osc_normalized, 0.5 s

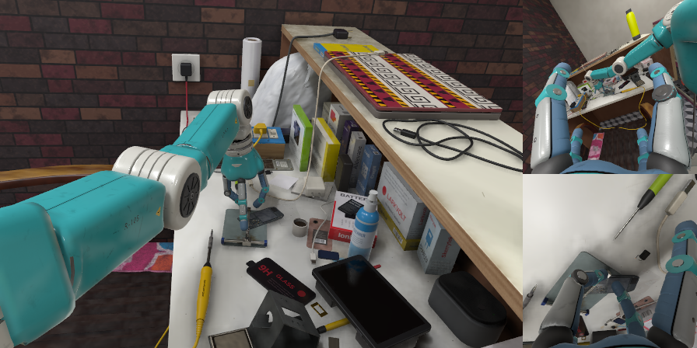R 585 -555 29, -4 -22 -98, -20 -95 22, 12, tips 0 -13 123, 96 0 108, 0 13 123, -96 0 108. L 339 61 326, 8 -99 -7, -95 -10 31, 126, tips 0 73 123, 73 0 123, 0 -73 123, -73 0 123. Camera -131 -443 528, 85 -16 -51, -14 -99 7

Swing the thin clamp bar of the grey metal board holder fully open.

[0.006, 0.019, -0.003, 0.002, 0.002, 0.014, 0.81, 0.000, 0.000, 0.000, 0.000, 0.000, 0.000, 0.000, 0.000, 0.000, 0.000, 0.000, 0.000, 0.000, 0.000, 0.000, 0.000, 0.000, 0.000, -1.00, 0.000, 0.000, 0.000, 0.000, 0.000, 0.000, 0.000, 0.000, 0.000, 0.000, 0.000, 0.000]
